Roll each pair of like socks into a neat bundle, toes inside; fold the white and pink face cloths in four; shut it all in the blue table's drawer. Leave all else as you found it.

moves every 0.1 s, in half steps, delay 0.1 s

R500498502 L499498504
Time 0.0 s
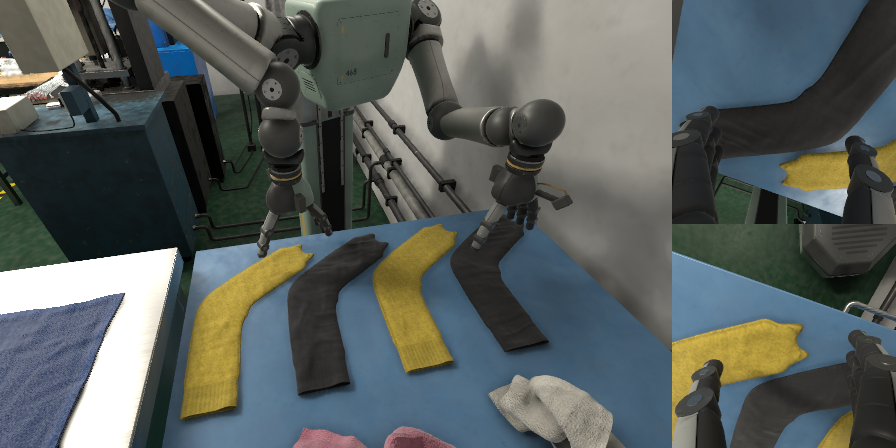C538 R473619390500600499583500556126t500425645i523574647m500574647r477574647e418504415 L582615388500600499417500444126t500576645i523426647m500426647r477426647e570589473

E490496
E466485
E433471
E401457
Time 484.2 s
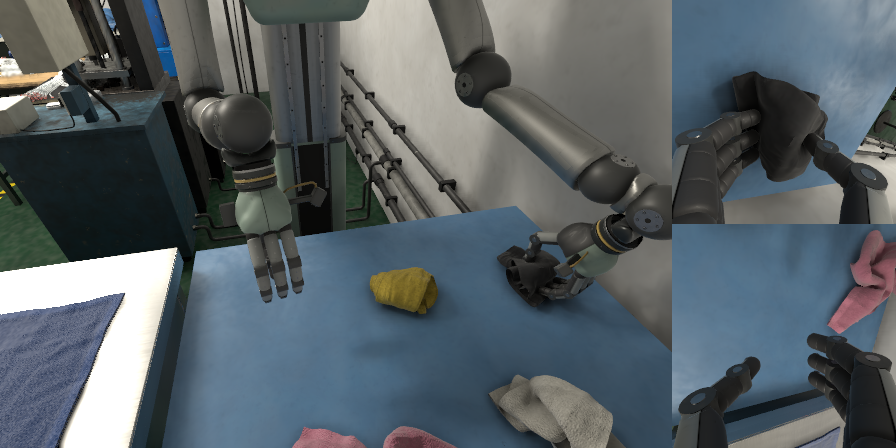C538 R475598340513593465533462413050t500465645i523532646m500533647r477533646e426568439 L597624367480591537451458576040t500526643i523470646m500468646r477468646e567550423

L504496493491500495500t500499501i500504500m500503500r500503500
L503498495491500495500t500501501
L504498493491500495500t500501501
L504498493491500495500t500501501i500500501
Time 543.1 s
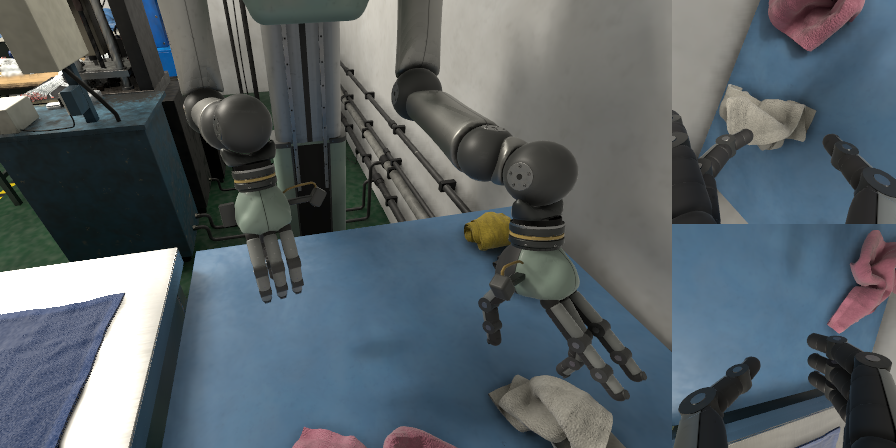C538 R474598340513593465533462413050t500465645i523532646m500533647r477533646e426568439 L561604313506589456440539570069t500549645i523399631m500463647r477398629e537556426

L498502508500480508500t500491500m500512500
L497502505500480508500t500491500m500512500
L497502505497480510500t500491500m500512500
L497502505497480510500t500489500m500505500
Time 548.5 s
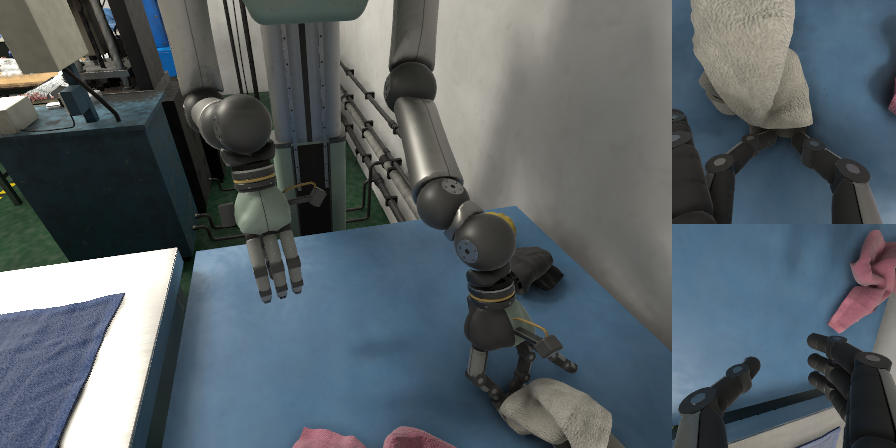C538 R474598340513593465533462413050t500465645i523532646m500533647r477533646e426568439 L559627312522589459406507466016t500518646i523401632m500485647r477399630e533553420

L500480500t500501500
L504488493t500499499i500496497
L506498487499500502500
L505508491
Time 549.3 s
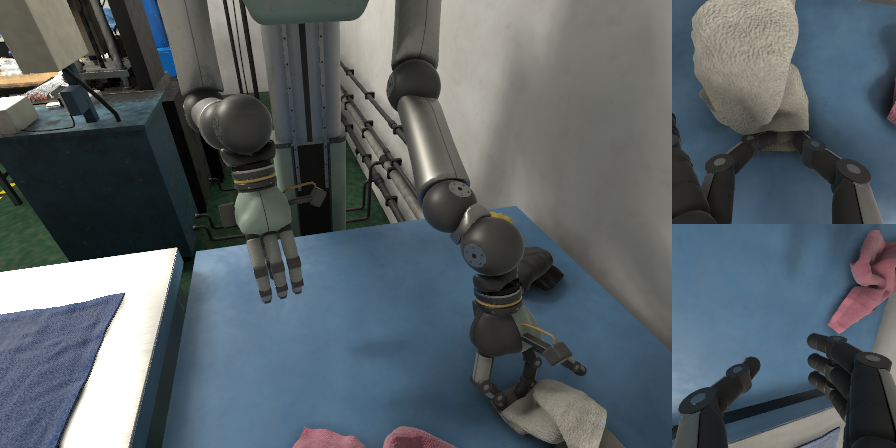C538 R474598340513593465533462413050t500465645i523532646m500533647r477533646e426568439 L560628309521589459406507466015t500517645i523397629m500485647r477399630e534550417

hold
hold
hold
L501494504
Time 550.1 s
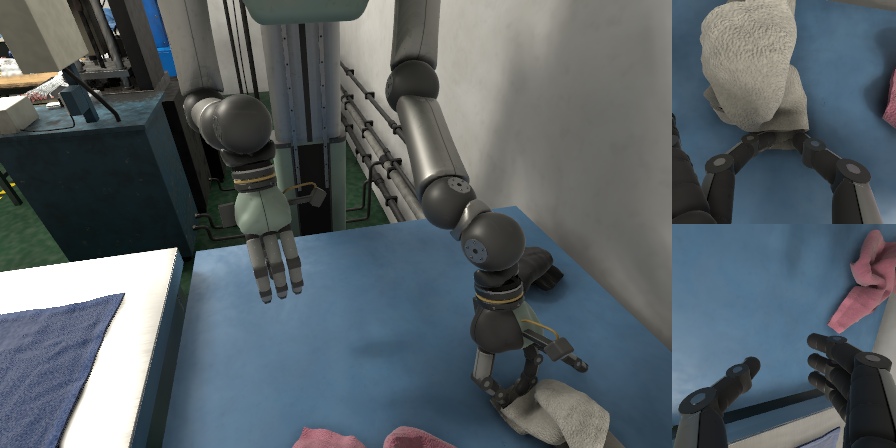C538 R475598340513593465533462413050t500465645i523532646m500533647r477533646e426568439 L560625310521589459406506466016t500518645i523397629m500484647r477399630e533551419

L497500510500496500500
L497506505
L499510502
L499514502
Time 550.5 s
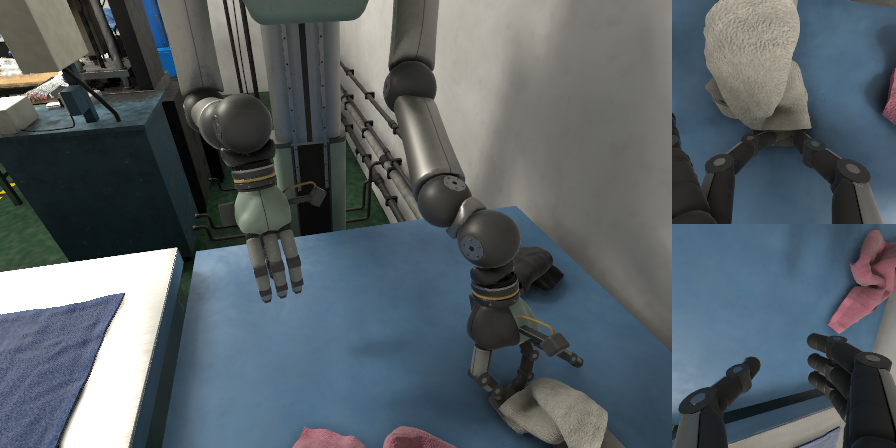C538 R474598340513593465533462413050t500465645i523532646m500533647r477533646e426568439 L559627311522589460407507464016t500518645i523397629m500484647r477399630e533552419

L501514504
L501508504t500499499
hold
hold
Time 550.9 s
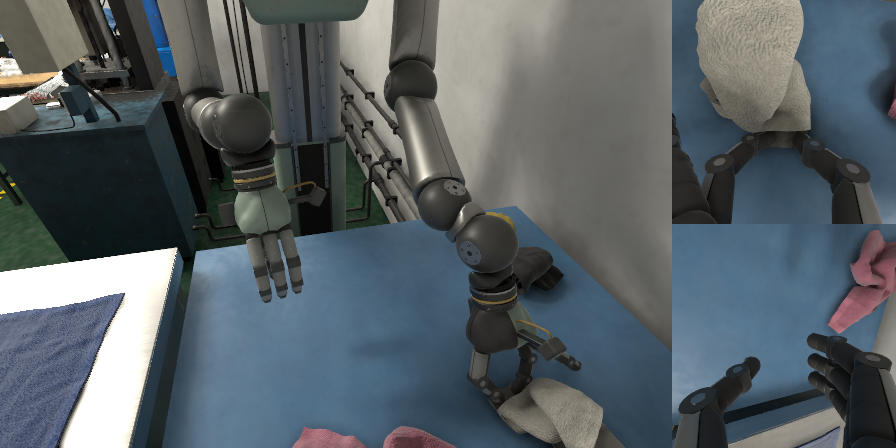C538 R474598340513593465533462413050t500465645i523532646m500533647r477533646e426568439 L559628311522589459407506464015t500517645i523397629m500484647r477399630e533551419

hold
L503504505t500499500m500502500
Lt500496500m500505500
L505504505
L507504506m500505500
L506504508t500496500m500505500
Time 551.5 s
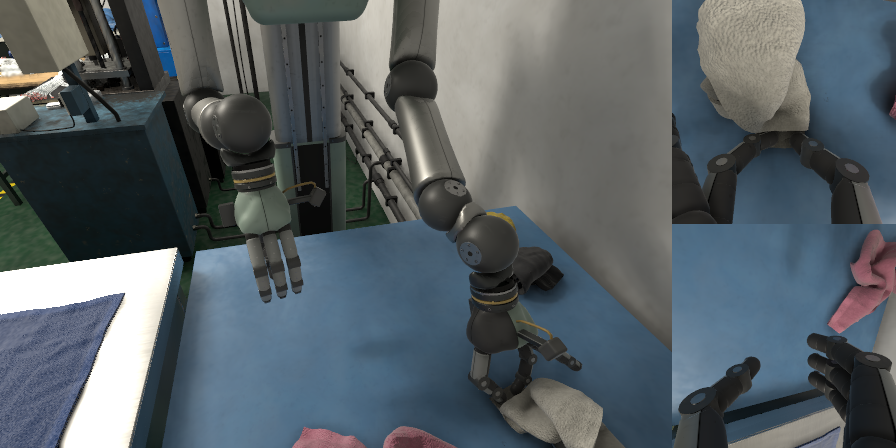C538 R474598340513593465533462413050t500465645i523532646m500533647r477533646e426568439 L560628311522589459407507464009t500514645i523397629m500488646r477399630e533551419

L506504508t500496500m500505500
Lt500495500m500505500
Lt500495500m500505500
Lt500495500m500505500
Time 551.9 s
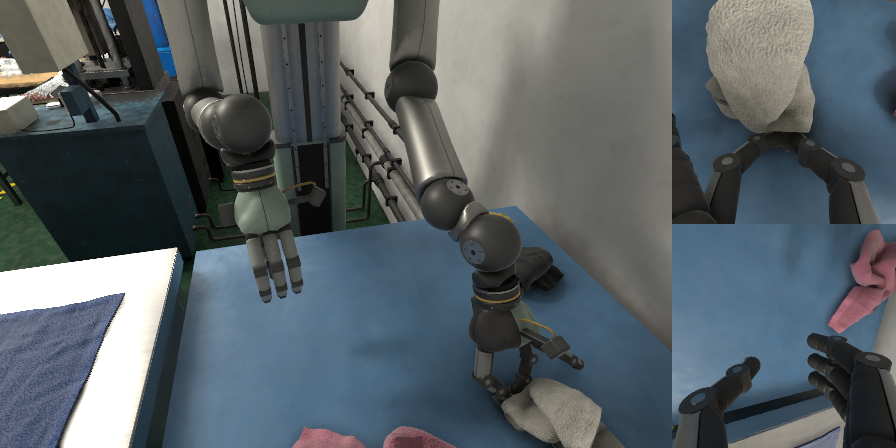C538 R474598340513593465533462413050t500465645i523532646m500533647r477533646e426568439 L561628312522589459407506464003t500512645i523397629m500491647r477399630e533552419

Lt500494500m500506500
Lt500494499m500501499
Lt500494499m500501499
Lt500497499i500501501m500505498r500499499
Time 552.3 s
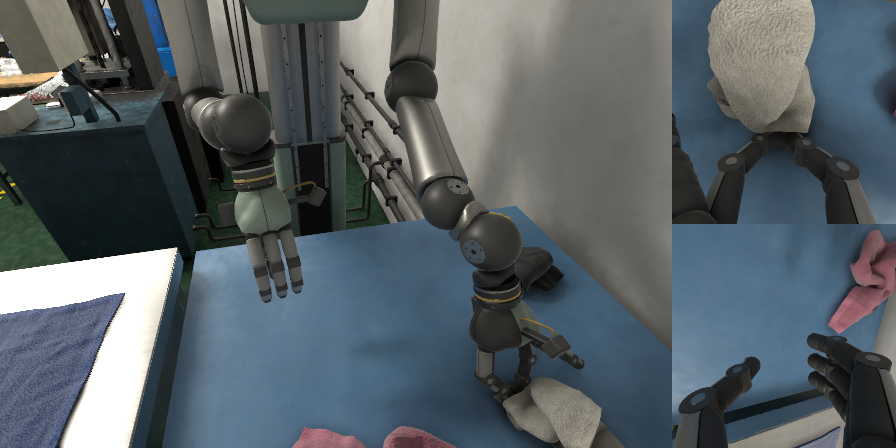C538 R474598340513593465533462413050t500465645i523532646m500533647r477533646e426568439 L561628312522589459407507464000t500508646i523397629m500492647r477399630e533552419

Lt500489494i500504503m500519491r500501500
Lt500481489i500506505m500531482r500504503
Lt500476485i500506505m500537475r500506505
Lt500478487i500506505m500534477r500506504
Li500506505r500504503
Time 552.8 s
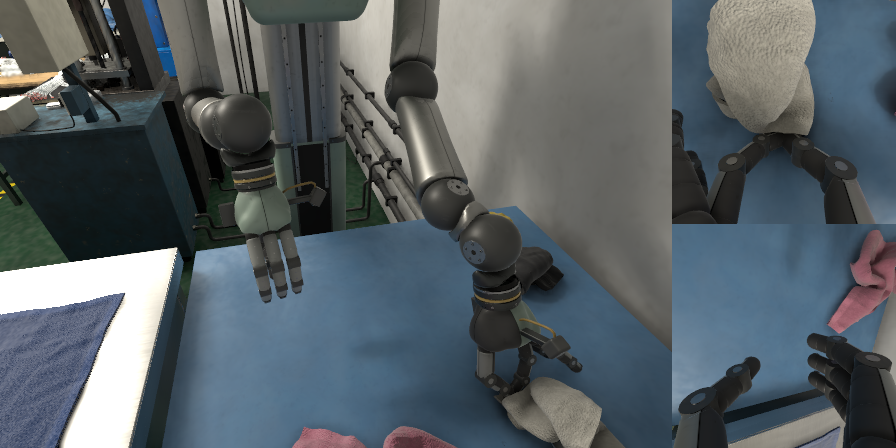C538 R474598340513593465533462413050t500465645i523532646m500533647r477533646e426568439 L561628312522589459407506464000t500506644i523403633m500495646r477406636e533552419

L500498508i500507505r500503502
L498486514i500507504r500501501
L497476518i500507504
L497470518i500507504
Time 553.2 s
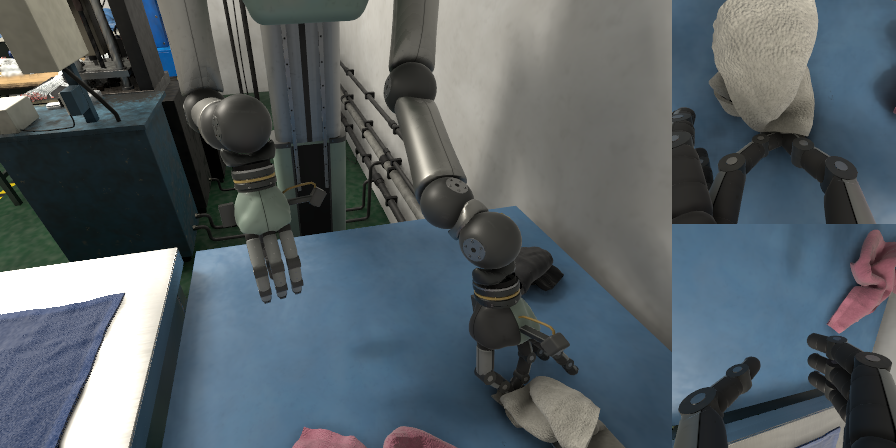C538 R474598340513593465533462413050t500465645i523532646m500533647r477533646e426568439 L561626313522589460407506464000t500506644i523411639m500495646r477412640e532554422

L497470518i500507504
L495470517i500507504e504510516
L497472518i500506503
L497472518i500505502
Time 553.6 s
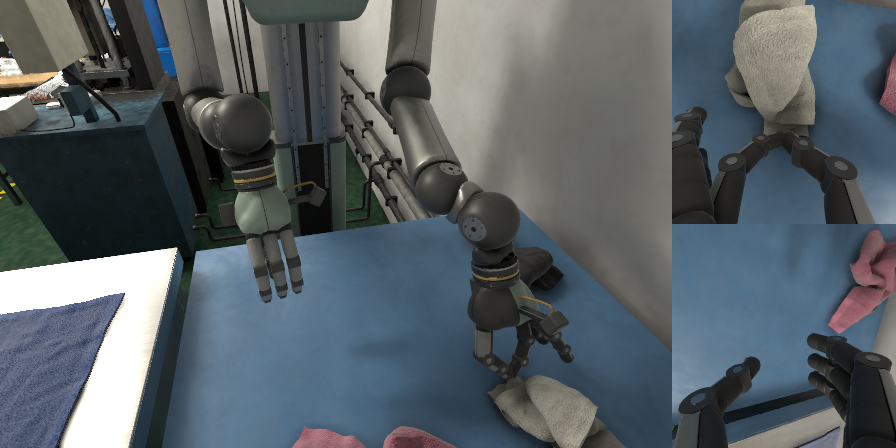C538 R474598340513593465533462413050t500465645i523532646m500533647r477533646e426568439 L560620317522589460407507464000t500506644i523418643m500495646r477411640e532556427

L495472517
L495470517
L498478514
L500488508t500484491i500506503m500527483r500504502
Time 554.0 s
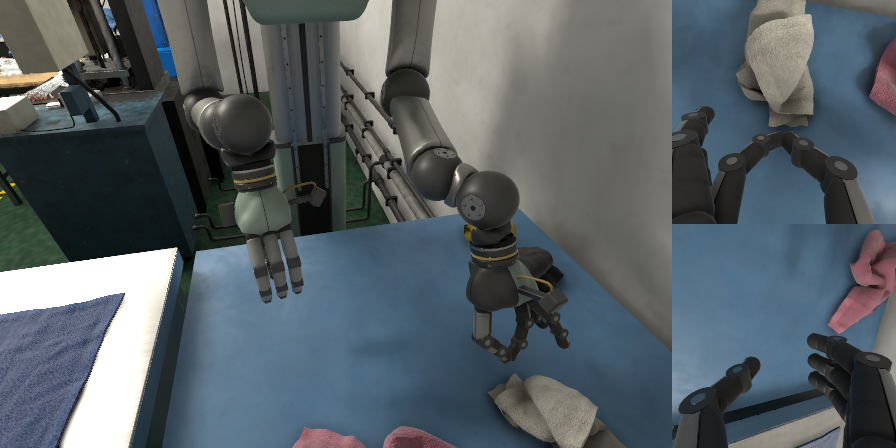C538 R474598340513593465533462413050t500465645i523532646m500533647r477533646e426568439 L559615320522589460407506464000t500506644i523422645m500495646r477411640e532558430

Lt500491495i500507503m500518491r500506504
Lt500498498i500507503m500508496r500507504
Lt500501499i500500499m500503498r500503501
Li500491496r500496497
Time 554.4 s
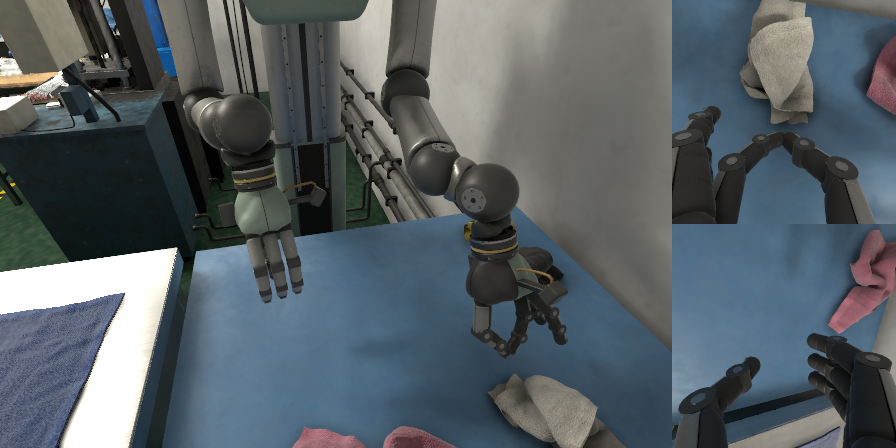C538 R474598340513593465533462413050t500465645i523532646m500533647r477533646e426568439 L559614321522589460407507464000t500508644i523429648m500495647r477417643e533558430

Lt500500499i500488495m500503499r500493495
L502504499t500506500i500488494m500495500r500490494
L505510495499502502500t500519501i500486492m500481502r500488491
L506512493499504502500t500524501i500486492m500472501r500487490
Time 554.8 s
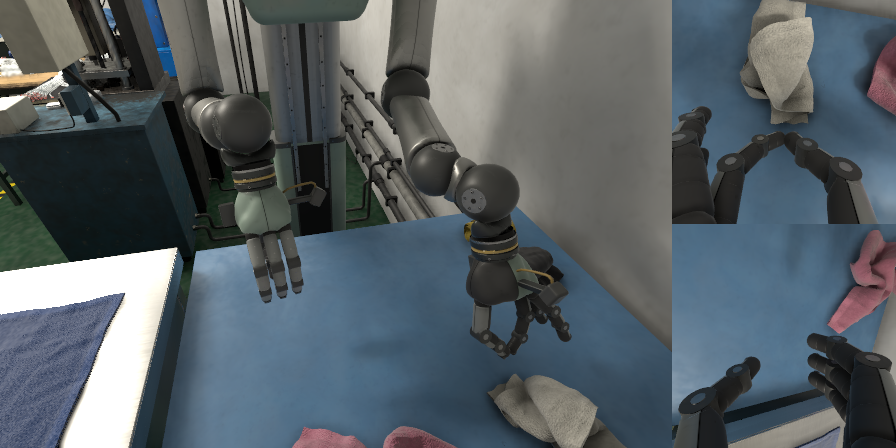C538 R474598340513593465533462413050t500465645i523532646m500533647r477533646e426568439 L560615320522589460407506464001t500511644i523417642m500493646r477410639e532558429

L506512491t500523500i500482488r500489491
L508512494499502502500
L508512494t500507499
L505512495498502501500t500502500m500499499
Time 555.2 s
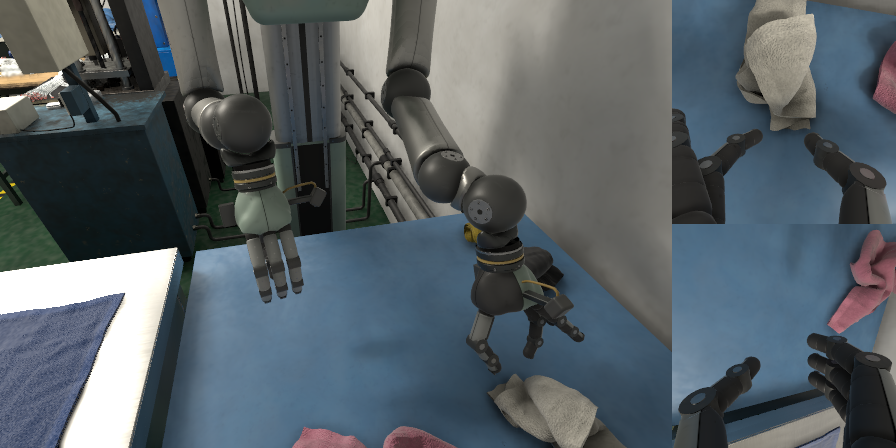C538 R474598340513593465533462413050t500465645i523532646m500533647r477533646e426568439 L561618318520589459406505466049t500534645i523399631m500467647r477398629e533557428

L506512493498504501500
L508512494499504502500
L506512493
L503512495499502502500
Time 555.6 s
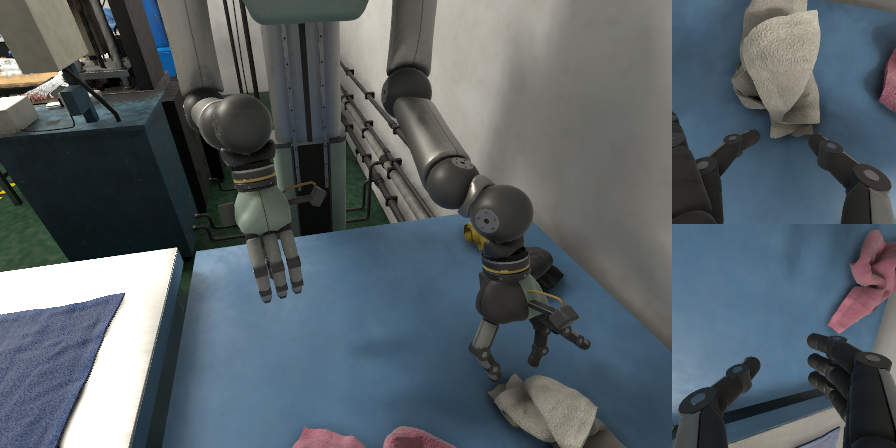C538 R474598340513593465533462413050t500465645i523532646m500533647r477533646e426568439 L563621316518589458405504468050t500535645i523398629m500467647r477397629e533556426

L503514495t500499500m500501500
L503512495
L502514494
L501514496
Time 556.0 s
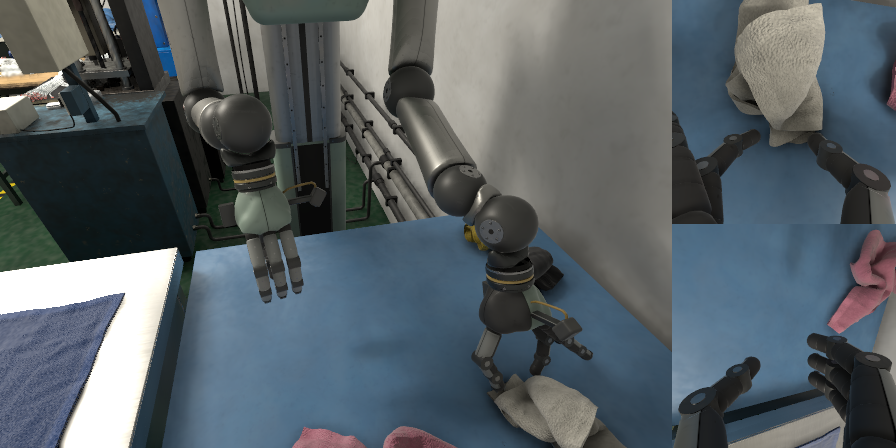C538 R474598340513593465533462413050t500465645i523532646m500533647r477533646e426568439 L563624314517589458405503469049t500534645i523398629m500468647r477397629e534555424

L501514498
L499516502
L499514502
L499508502
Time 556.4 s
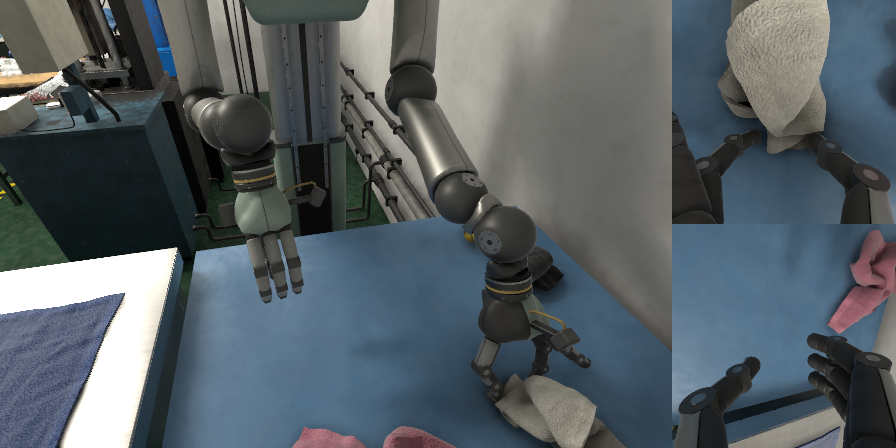C538 R474598340513593465533462413050t500465645i523532646m500533647r477533646e426568439 L563628314517589458405503469049t500534645i523398629m500468647r477397629e534554423

hold
hold
hold
Lt500497501m500504500
Lt500496501m500505500
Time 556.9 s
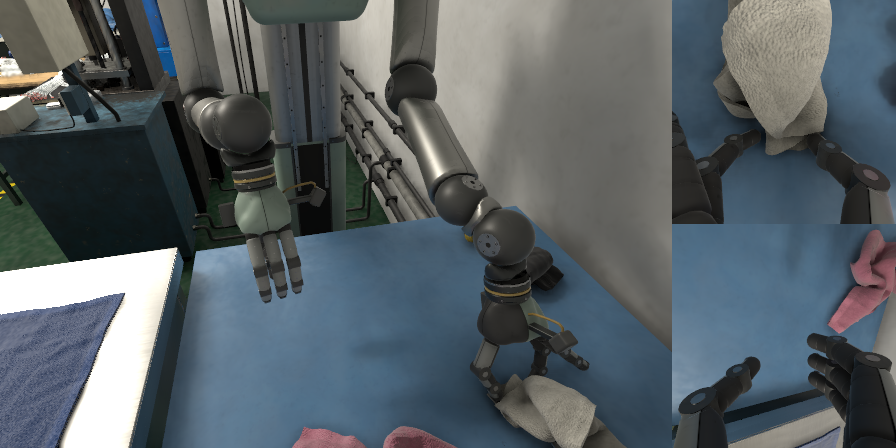C538 R474598340513593465533462413050t500465645i523532646m500533647r477533646e426568439 L563628314516589458405503469047t500533644i523398629m500468647r477397629e534554422

Lt500496500m500505500
Lt500495500m500505500
Lt500495500m500505500
Lm500505500
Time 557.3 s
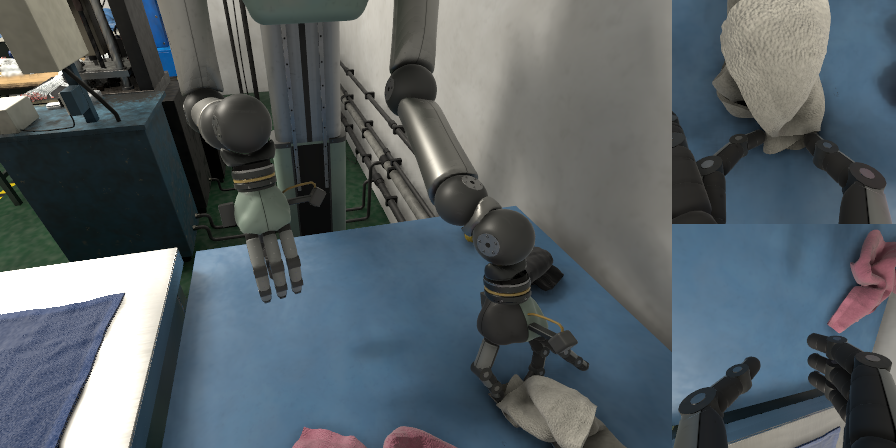C538 R474598340513593465533462413050t500465645i523532646m500533647r477533646e426568439 L563628313516589458405503469037t500529645i523398629m500474647r477397629e534554422

Lt500495500m500505500
Lt500495500m500505500
Lm500505500
Lt500496500m500505500
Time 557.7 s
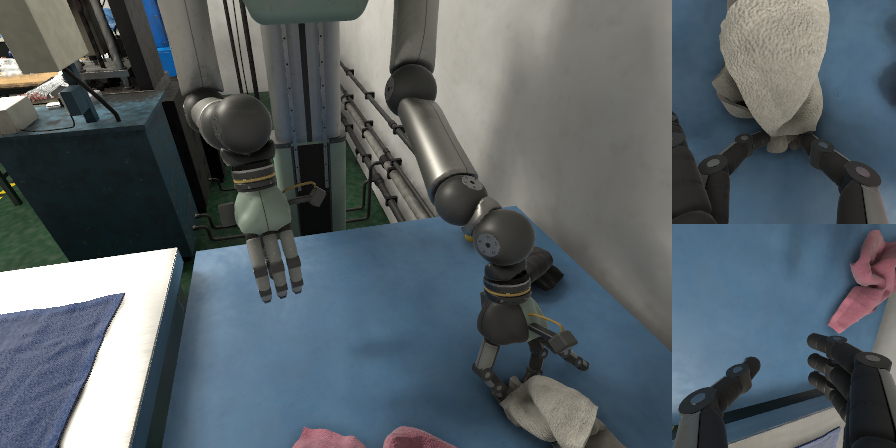C538 R474598340513593465533462413050t500465645i523532646m500533647r477533646e426568439 L563628313516589458405503469027t500524645i523398629m500480647r477397629e534554422

Lt500496500m500505500
Lt500496500m500505500
Lt500496500m500506500
Lt500496500m500506499
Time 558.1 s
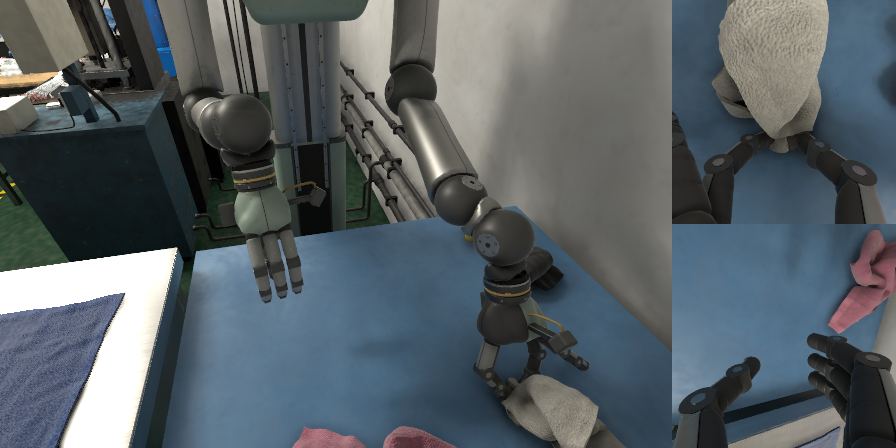C538 R474598340513593465533462413050t500465645i523532646m500533647r477533646e426568439 L563628313516589458405503469019t500521645i523398629m500484647r477397629e534554422

Lt500496500m500506499
Lt500496500m500506499
Lt500496500
Lt500496500m500505500
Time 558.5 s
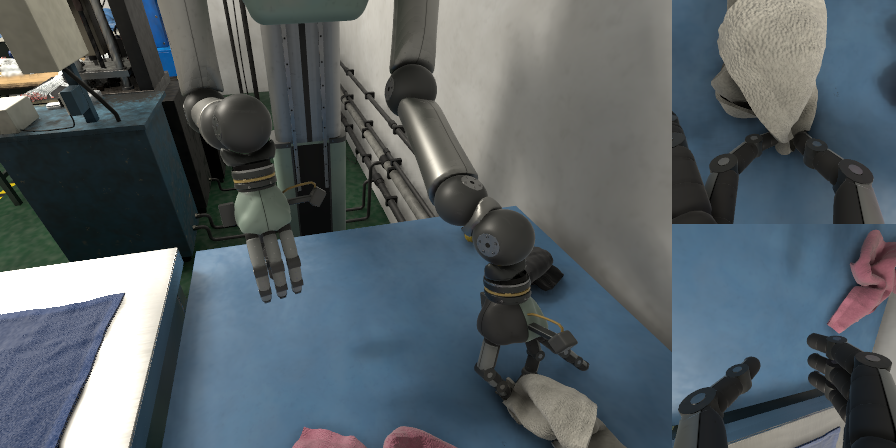C538 R474598340513593465533462413050t500465645i523532646m500533647r477533646e426568439 L563628313516589458405503469012t500518645i523398629m500489647r477397629e534554422

Lt500495500m500505500
Lt500495500m500506500
Lt500499500m500507499
Lm500508499
Lt500494498m500509496r500500501
Lt500485494i500502502m500522488r500505504
Lt500476489i500505505m500533478r500506505
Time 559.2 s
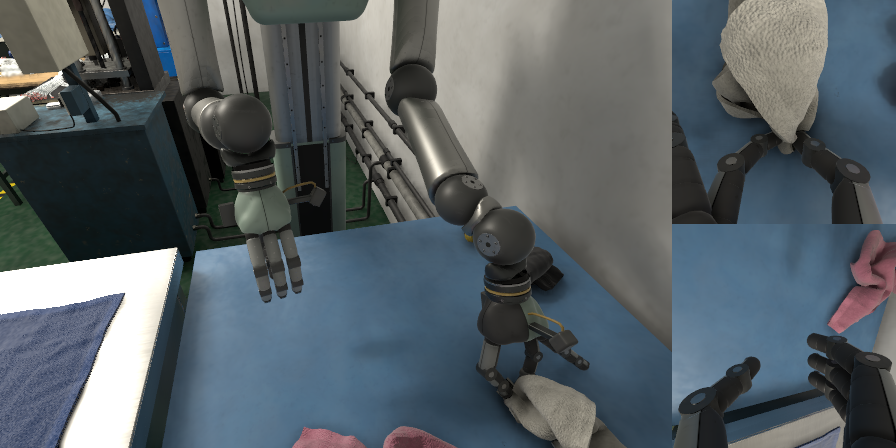C538 R474598340513593465533462413050t500465645i523532646m500533647r477533646e426568439 L563628314516589458405503469006t500517645i523398630m500493647r477397629e534554422

Lt500474487i500508506m500536475r500508507
Li500507506m500535476r500506505
Li500506505r500504503
Li500507505r500504503
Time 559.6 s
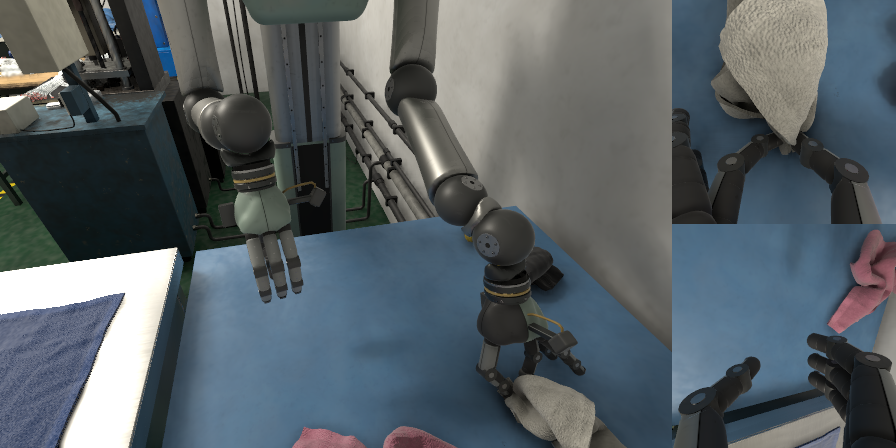C538 R474598340513593465533462413050t500465645i523532646m500533647r477533646e426568439 L563629313516589458405503469004t500515644i523405636m500494647r477408638e534554422

hold
Li500504503
hold
hold
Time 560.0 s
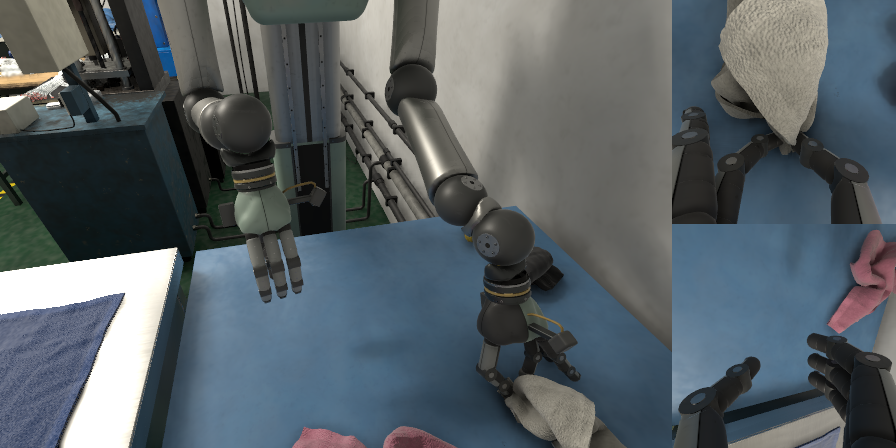C538 R474598340513593465533462413050t500465645i523532646m500533647r477533646e426568439 L563629313517589458405503469004t500515644i523413641m500494647r477410640e534554422

L498478514496500501500r500501500
L494454523491502502500e495528548
L490442528489504503500e501532556
L490442528489502503500r500504502e505526551
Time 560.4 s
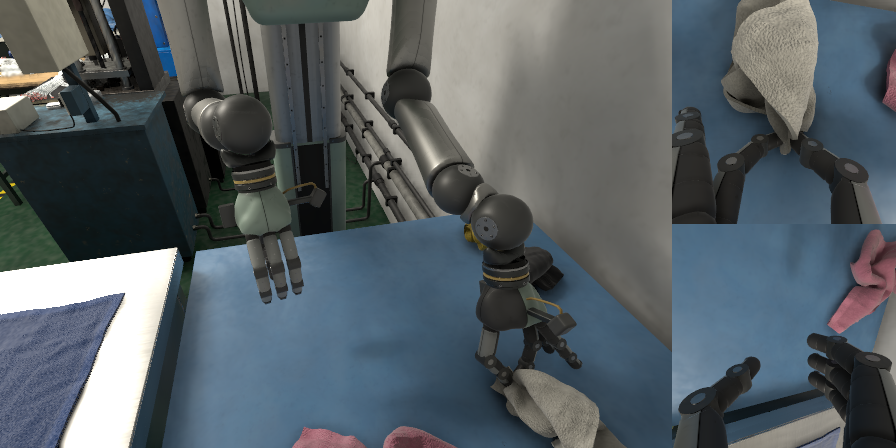C538 R474598340513593465533462413050t500465645i523532646m500533647r477533646e426568439 L562621317515587453405500470004t500515644i523411640m500494647r477412640e533559431

L489444526489502503500r500506503e505520545
L487442524489504503500r500507504e499516541
L486444521489506501500r500506503
L485444519488506499500r500505502
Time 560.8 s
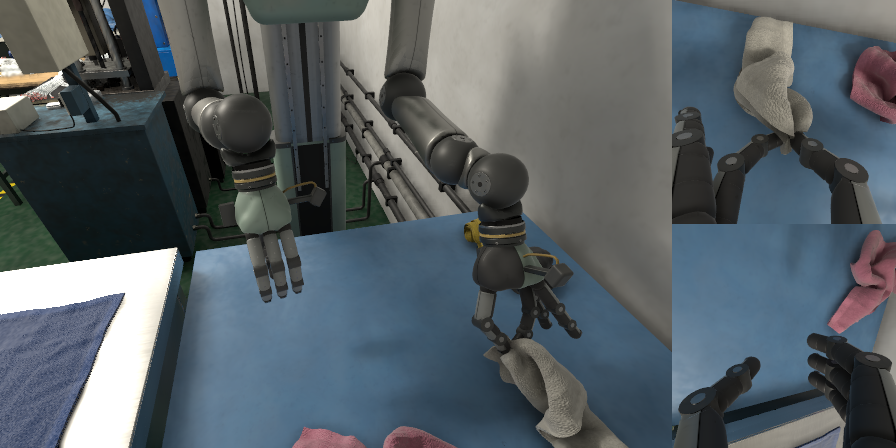C538 R475598340513593465533462413050t500465645i523532646m500533647r477533646e426568439 L559609322512583446404496473003t500515644i523411640m500494647r477418644e533563441

L484442521486504498500r500503501
L486442521486504498500r500502501
L486444521488506497500
L486442521486506496500
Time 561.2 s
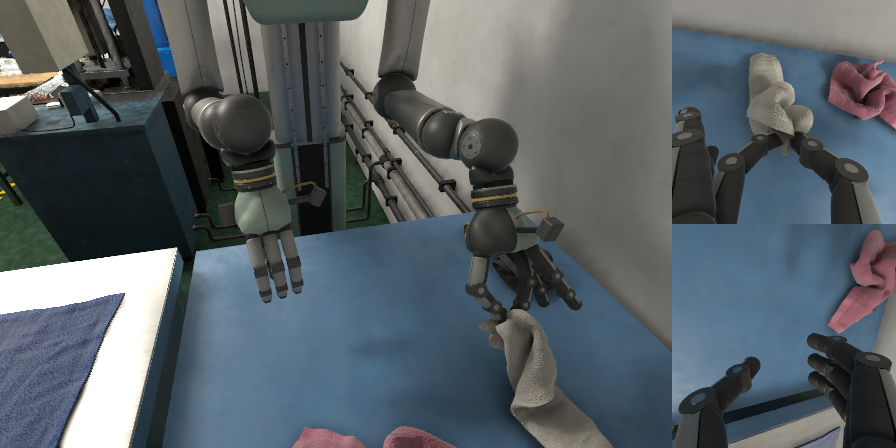C538 R474598340513593465533462413050t500465645i523532646m500533647r477533646e426568439 L556596326511577437403495477003t500515644i523411640m500494647r477422645e530565449

L487442519486504498500r500501500
L487442519488504499500
L486442521488506497500e498506524
L484444521486506496500e511508530
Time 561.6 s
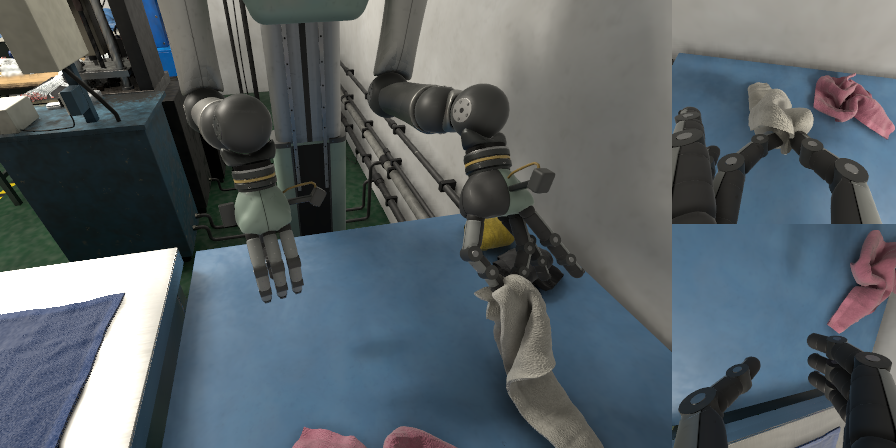C538 R474598340513593465533462413050t500465645i523532646m500533647r477533646e426568439 L553584330510571430402495481003t500515644i523411640m500494647r477423645e528566455

L483444518486504498500e519506528
L481444516487504501500e511504522
L477442515488506499500
L474442512488506499500
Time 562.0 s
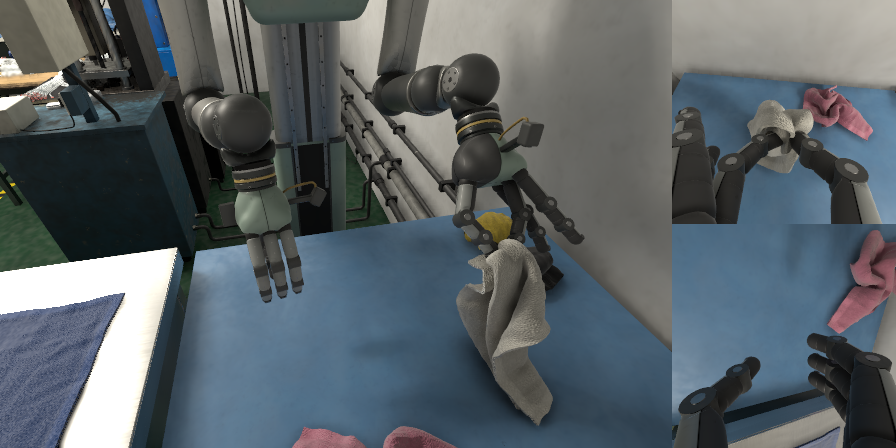C538 R475598340513593465533462413050t500465645i523532646m500533647r477533646e426568439 L549572333508564423401495485003t500515644i523411640m500494647r477423645e531567461

L474442512488506499500
L475446514488506499500
L475444514486506498500
L476444512487504501500
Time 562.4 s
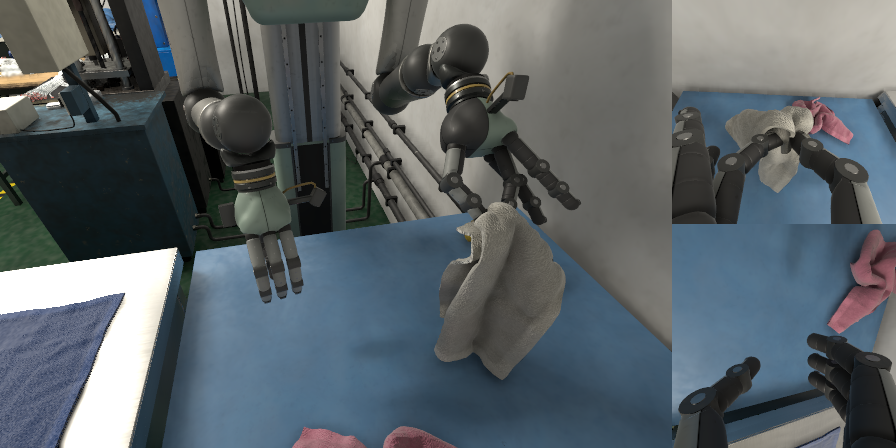C538 R474598340513593465533462413050t500465645i523532646m500533647r477533646e426568438 L544560335505556417401494490003t500515644i523411640m500494646r477423645e530567463

L476442512487504501500
L476444512488506499500
L478446513488506499500
L477444510488506499500
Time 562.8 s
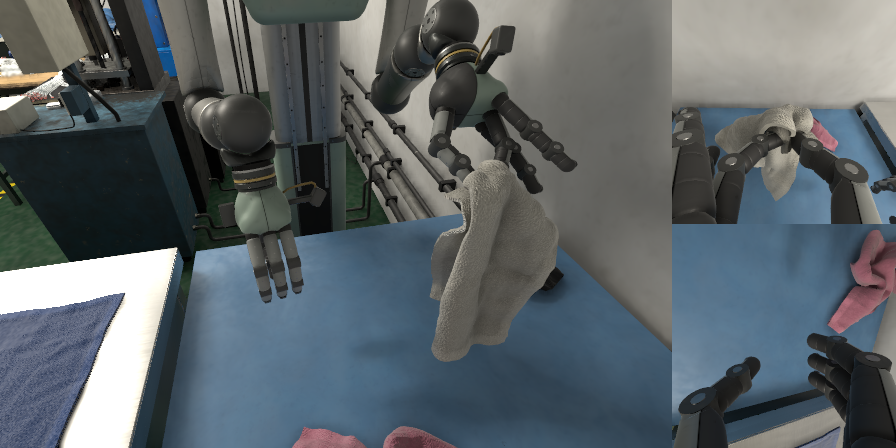C538 R474598340513593465533462413050t500465645i523532646m500533647r477533646e426568438 L539548337502548413400494494003t500515644i523411640m500494646r477423645e530567464

L478442506488506499500e505500489
L479440503487506501500e505500483
L479440501487506501500e501498480
L479442501489506501500e500496477
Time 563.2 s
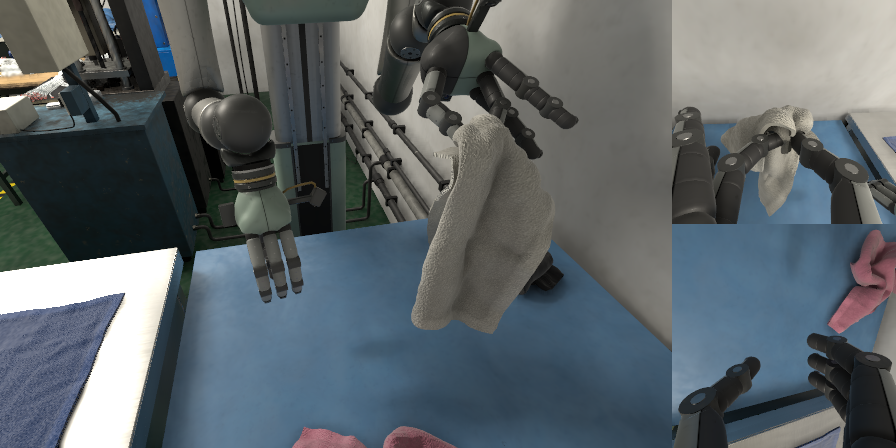C538 R474598340513593465533462413050t500465645i523532646m500533647r477533646e426568438 L534535338499541409400494499003t500515644i523411640m500494646r477423645e531567461

L479440503489506501500e500496475
L481444503490506499500e500496475
L487466503e498498485
L493486502496500499500e495498495
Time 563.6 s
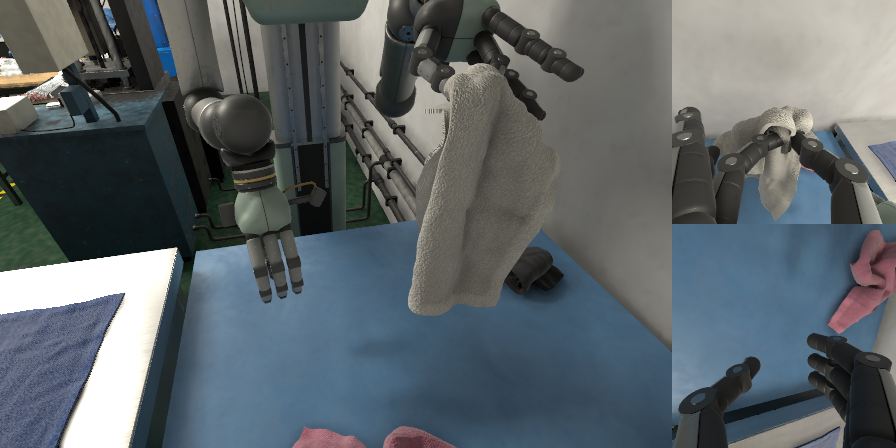C538 R474598340513593465533462413050t500465645i523532646m500533647r477533646e426568438 L531525337495535406400494503003t500515644i523411640m500494646r477423645e532567456

L497496503498500499500e494500500
hold
hold
hold
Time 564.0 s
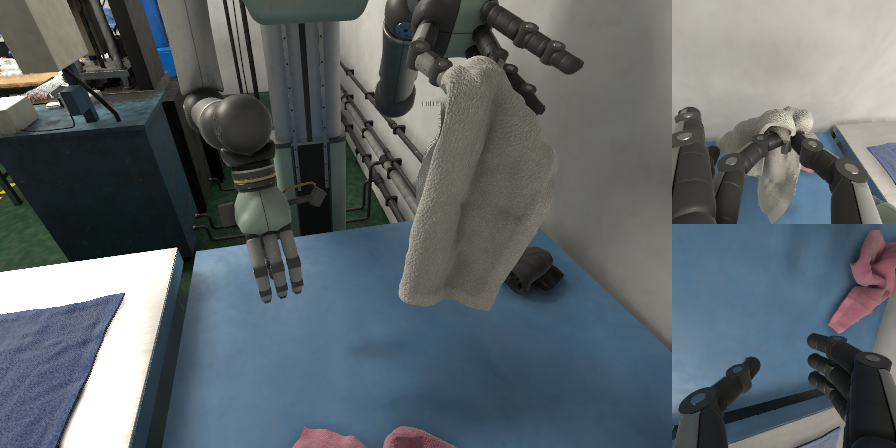C538 R474598340513593465533462413050t500465645i523532646m500533647r477533646e426568438 L530525338495534406400494503003t500515644i523411640m500494646r477423645e532567456

hold
hold
hold
hold
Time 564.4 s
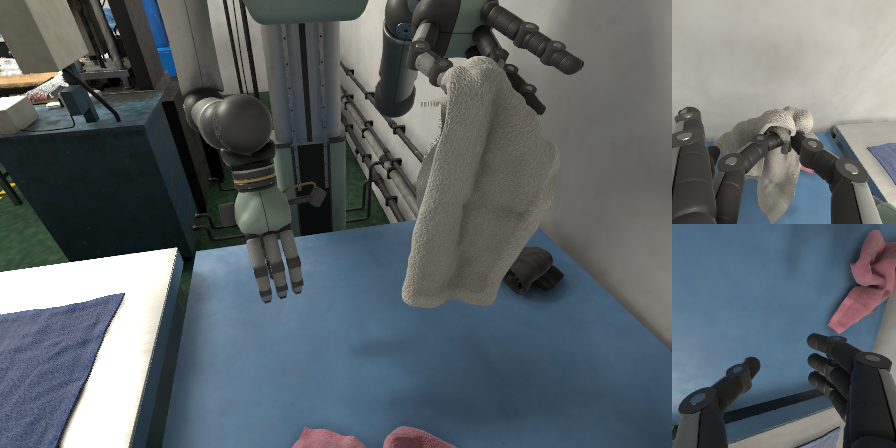C538 R474598340513593465533462413050t500465645i523532646m500533647r477533646e426568438 L530525337495534406400494503003t500515644i523411640m500494646r477423645e532567457

hold
hold
hold
hold
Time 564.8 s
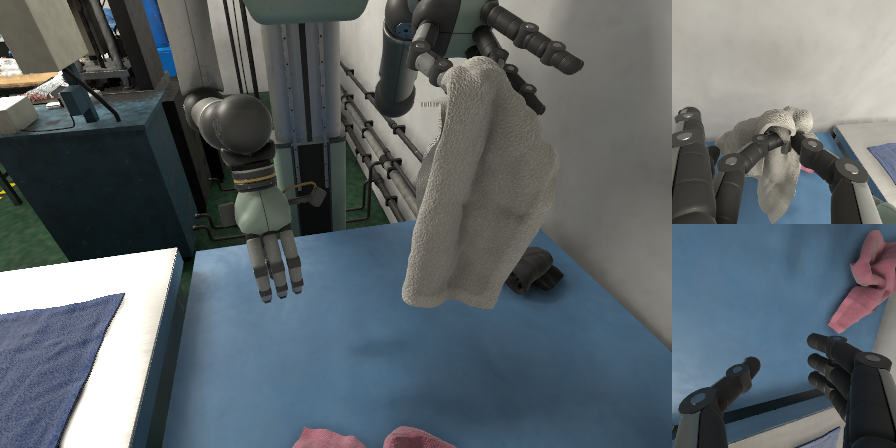C538 R474598340513593465533462413050t500465645i523532646m500533647r477533646e426568438 L530525337495534406400494503003t500515644i523411640m500494646r477423645e532567457

hold
hold
hold
hold
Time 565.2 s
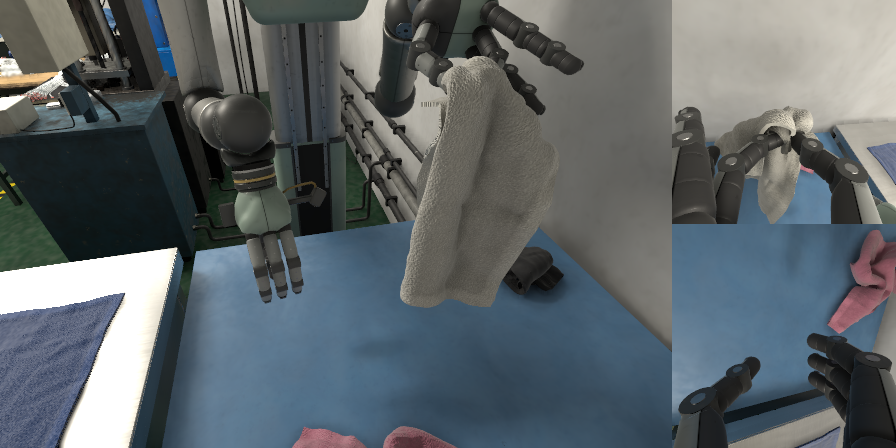C538 R474598340513593465533462413050t500465645i523532646m500533647r477533646e426568438 L530525338495534406400494503003t500515644i523411640m500494646r477423645e532567457

hold
hold
hold
hold
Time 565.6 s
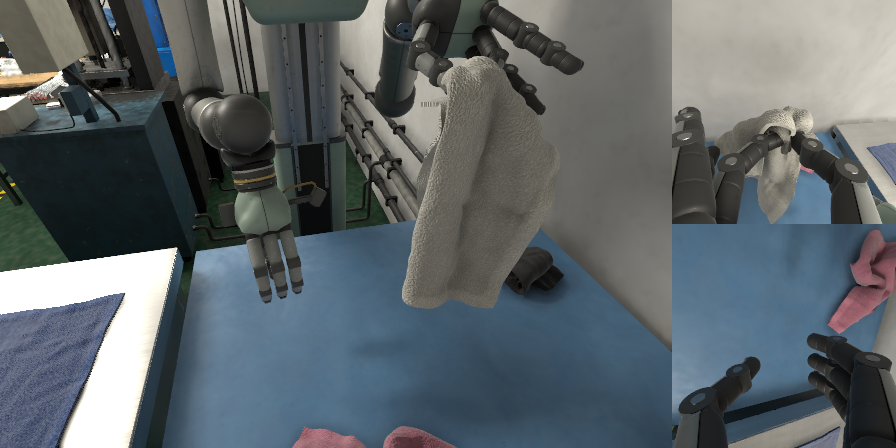C538 R474598340513593465533462413050t500465645i523532646m500533647r477533646e426568438 L530525337495534406400494503003t500515644i523411640m500494646r477423645e532567457

hold
hold
hold
hold
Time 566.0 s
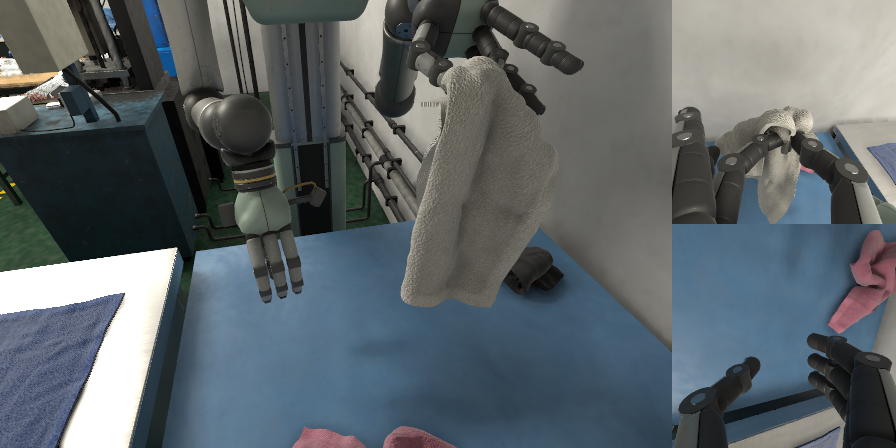C538 R474598340513593465533462413050t500465645i523532646m500533647r477533646e426568438 L530525337495534406400494503003t500515644i523411640m500494646r477423645e532567457

hold
hold
hold
hold
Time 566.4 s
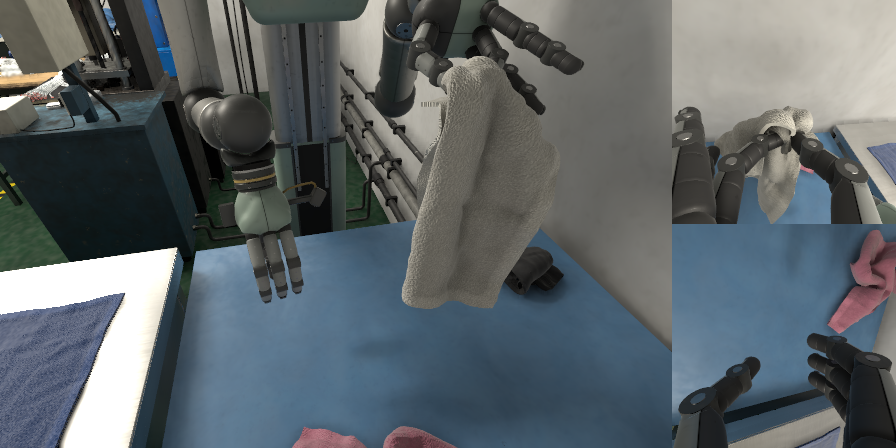C538 R474598340513593465533462413050t500465645i523532646m500533647r477533646e426568438 L530525337495534406400494503003t500515644i523411640m500494646r477423645e532567457

hold
hold
hold
hold
